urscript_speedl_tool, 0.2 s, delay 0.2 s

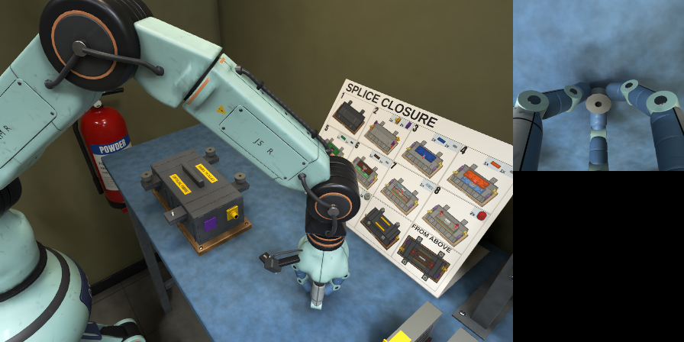R 100 561 366, 0 100 0, 23 0 97, 19, tips 0 -17 146, 15 8 146, -16 9 146. Base. Camera 581, -1 60 80, 100 2 0

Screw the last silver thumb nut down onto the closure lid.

speedl(in_tool([0.000, 0.000, -0.002, 0.00, 0.00, 0.00]), a=5)
rq_move(247)
set_thumb([0.000, -0.005, 0.005])
set_index([0.000, 0.000, 0.000])
set_middle([0.000, 0.000, 0.000])
set_base([0.000, 0.000, 0.00])
